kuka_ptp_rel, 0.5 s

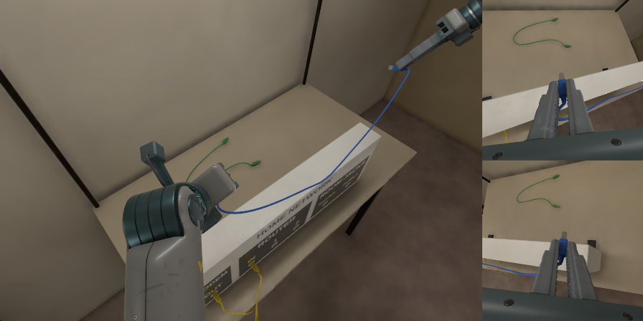R joints 112 66 -90 98 -74 72 44, 662 -369 502, 45 39 -81, -6 -89 -46, 12. L joints 126 59 -115 95 -56 56 22, 684 299 505, 40 -53 -75, -22 -85 48, 12. Torso joints 825. Base. Camera 408 474 997, 47 -41 -78, -66 -75 0

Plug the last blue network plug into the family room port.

R: PTP_REL {A1 -0.12, A2 -0.10, A3 -0.04, A4 -0.19, A5 0.01, A6 -0.06, A7 -0.12}
R: GRIP(0.0)
L: PTP_REL {A1 -0.16, A2 -0.16, A3 0.01, A4 -0.25, A5 0.08, A6 -0.01, A7 -0.13}
L: GRIP(0.0)
SET_base({forward -107.1, left -27.8, turn_left -0.80})
